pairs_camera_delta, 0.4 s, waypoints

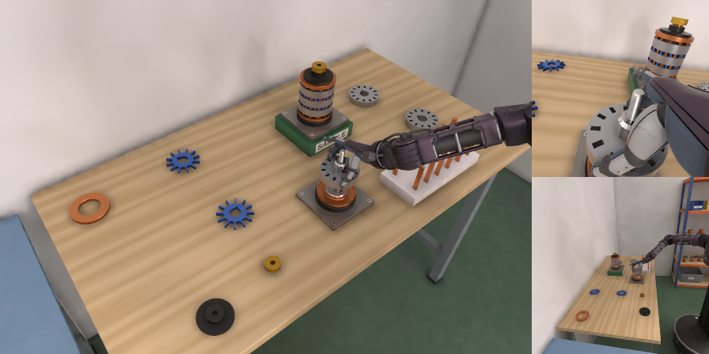R 170 -21 1082, -56 61 56, -26 -77 58, 81, tips 12 -10 102, 25 120 82, 4 88 105, -10 93 101, -26 104 71. Base. Camera 891, 0 -69 -72

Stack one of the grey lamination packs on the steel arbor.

position x=+2 y=-3 z=+3 rotation rx=-1.0 ry=-2.5 rz=+2.5 grip=-2 thumb thumb_x=+0 thumb_y=+33 thumb_z=+1 index index_x=+0 index_y=+0 index_z=+0 middle middle_x=+1 middle_y=-11 middle_z=+1 ring ring_x=+0 ring_y=-10 ring_z=+3 little little_x=+0 little_y=+0 little_z=+0 | base forward=+0 left=+0 turn_left=+0.0
